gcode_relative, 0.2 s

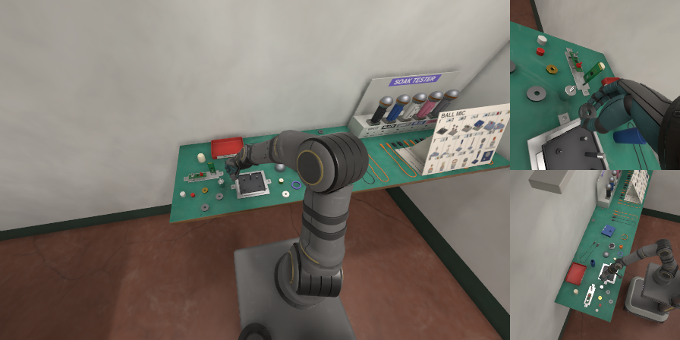R 481 154 869, -1 1 -100, 84 55 0, 26, tips 13 18 105, 21 57 105, 6 57 105. Base. Camera 14 145 1462, 62 -12 -78, -18 -98 0

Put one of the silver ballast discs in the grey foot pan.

G91 G1 X7.4 Y-25.2 Z-0.1 A0.1 B-0.1 C-2.1 S11.1
